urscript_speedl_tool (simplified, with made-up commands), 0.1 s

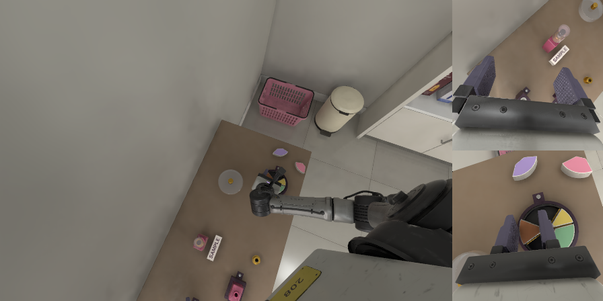R 180 867 224, 35 63 69, 89 0 -46, 33. L -153 716 -196, -19 67 72, 97 0 26, 94. Base. Head -39 69. Camera 933, 0 93 36, 100 0 0

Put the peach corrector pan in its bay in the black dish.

right: speedl(in_tool([0.000, 0.000, 0.000, 0.00, 0.00, 0.00]), a=5)
right: rq_move(179)
left: speedl(in_tool([0.000, 0.000, 0.000, 0.00, 0.00, 0.00]), a=5)
left: rq_move(0)
set_base([0.000, 0.000, 0.00])
set_head([0.00, 0.00])
